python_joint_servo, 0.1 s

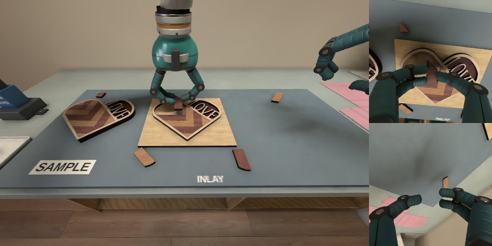R joints 64 85 -63 128 67 -72 20, 424 -312 120, 33 -5 -94, 69 69 21, 30, tips 0 -24 130, 12 23 131, -12 23 131. L joints 82 30 -76 88 -103 83 -12, 460 19 48, 3 1 -100, 6 -100 -1, 14, tips 0 18 130, 12 -13 131, -12 -13 131. Torso joints 481. Base. Head 0 45. Camera 190 0 238, 71 0 -71, 0 -100 0
right.servo_j([1.118, 1.491, -1.099, 2.225, 1.177, -1.249, 0.343])
right.gripper.move(0.030)
right.move_thumb(0.000, -0.024, 0.130)
right.move_index(0.012, 0.023, 0.131)
right.move_middle(-0.012, 0.023, 0.131)
left.servo_j([1.437, 0.531, -1.319, 1.529, -1.804, 1.453, -0.216])
left.gripper.move(0.014)
left.move_thumb(0.000, 0.018, 0.130)
left.move_index(0.012, -0.013, 0.131)
left.move_middle(-0.012, -0.013, 0.131)
torso.move(0.481)
base.move(0.000, 0.000, 0.000)
head.move(0.000, 0.787)

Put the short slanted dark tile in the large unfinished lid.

right.servo_j([1.118, 1.492, -1.099, 2.226, 1.177, -1.247, 0.343])
right.move_thumb(0.000, -0.025, 0.129)
left.servo_j([1.440, 0.493, -1.335, 1.460, -1.796, 1.450, -0.314])
left.gripper.move(0.000)
left.move_thumb(0.000, 0.014, 0.128)
left.move_index(0.012, -0.010, 0.130)
left.move_middle(-0.012, -0.011, 0.130)
head.move(0.001, 0.785)
